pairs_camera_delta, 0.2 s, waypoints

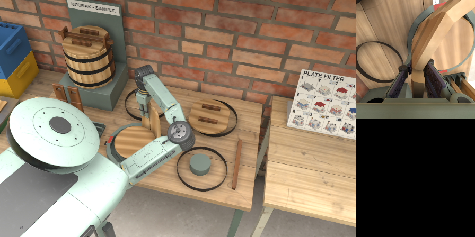R -157 -31 1698, -4 67 74, -44 66 -61, 14. Base. Camera 1423, 3 -66 -75

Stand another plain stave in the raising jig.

position x=+0 y=+9 z=+11 grip=+15
